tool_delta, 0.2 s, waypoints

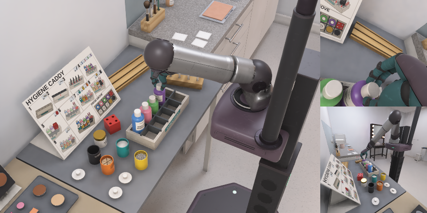R -9 1207 1331, 0 100 0, -62 0 78, 21, tips 15 28 124, 24 63 126, 6 63 125, -10 43 56, -22 42 51. Base. Camera 1357, 0 71 71, 100 0 0

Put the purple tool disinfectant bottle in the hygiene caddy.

R500500511500500500486t501515496i499492498m500494498r500500500l501500501 B500500500
